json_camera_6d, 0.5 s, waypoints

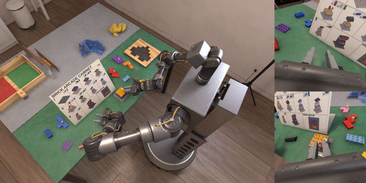R -91 -15 1399, -83 13 54, 18 -85 49, 15. L -284 187 1280, -80 6 60, 29 -83 47, 37. Base. Camera 1297, 3 -49 -87
{"right": {"position": [-0.091, -0.015, 1.399], "rotation": [-0.526, -0.505, -0.684, 0.183, -0.853, 0.489], "gripper": 0.015}, "left": {"position": [-0.284, 0.187, 1.280], "rotation": [-0.528, -0.551, -0.647, 0.287, -0.832, 0.474], "gripper": 0.037}, "base": [0.000, 0.000, 0.000]}

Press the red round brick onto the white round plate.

{"right": {"position": [-0.091, -0.013, 1.405], "rotation": [-0.527, -0.505, -0.684, 0.186, -0.854, 0.487], "gripper": 0.000}, "left": {"position": [-0.283, 0.187, 1.280], "rotation": [-0.526, -0.554, -0.645, 0.295, -0.830, 0.473], "gripper": 0.037}, "base": [0.000, 0.000, 0.001]}
